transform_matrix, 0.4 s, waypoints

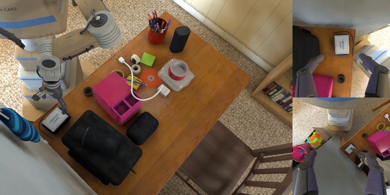R 282 37 434, 0 0 -100, 0 100 0, 126, tips 0 -74 146, 0 74 147. L 403 168 176, 21 -17 -96, -64 -77 0, 96, tips 0 56 146, 0 -56 146. Camera 795 447 1189, -38 11 -92, 5 99 10
right matrix: -1.000 0.000 -0.002 0.282 0.000 1.000 -0.002 0.037 0.002 -0.002 -1.000 0.434; gripper: 0.126; thumb: 0.000 -0.074 0.146; index: 0.000 0.074 0.147
left matrix: 0.742 -0.638 0.205 0.403 -0.616 -0.770 -0.166 0.168 0.264 -0.003 -0.965 0.176; gripper: 0.096; thumb: 0.000 0.056 0.146; index: 0.000 -0.056 0.146

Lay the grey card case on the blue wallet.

done
